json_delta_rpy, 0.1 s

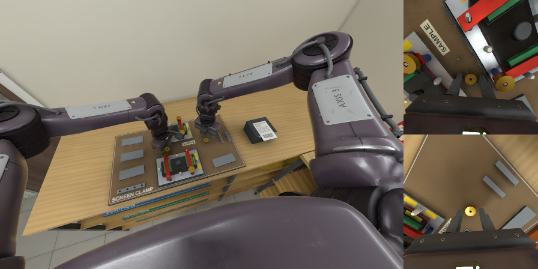R 504 -155 49, 0 0 -100, -71 -71 0, 40. L 504 53 30, 0 0 -100, -79 61 0, 40. Base. Camera 128 -21 622, 57 -16 -81, -27 -96 0

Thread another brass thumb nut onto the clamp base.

{"left": {"position": {"x": -0.2, "y": 0.2, "z": -0.4}}}
